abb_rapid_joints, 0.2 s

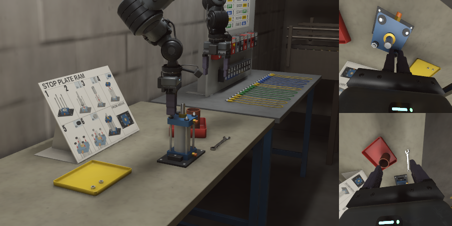R joints 82 63 -124 122 -56 -23 52, 303 -311 255, 0 0 -100, -100 0 0, 76. L joints 48 16 -88 89 -77 -40 171, 332 27 174, 0 0 -100, -24 97 0, 12. Torso joints 713. Base. Camera -311 1336 564, 43 -86 -26, -89 -45 1
T_ROB_R: MoveAbsJ [82.2,63.0,-123.6,121.8,-55.6,-23.3,52.4], vmax, fine, tool0;
T_ROB_R: g_MoveTo 75.7;
T_ROB_L: MoveAbsJ [47.6,15.7,-87.9,88.6,-77.0,-40.2,171.0], vmax, fine, tool0;
T_ROB_L: g_MoveTo 12.3;
Set_torso [713.0];
Set_base [0.0,0.0,0.0];

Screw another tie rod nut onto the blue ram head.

T_ROB_L: MoveAbsJ [47.3,15.7,-88.1,88.1,-76.1,-40.4,170.1], vmax, fine, tool0;
T_ROB_L: g_MoveTo 8.3;
Set_base [0.0,-0.1,0.0];
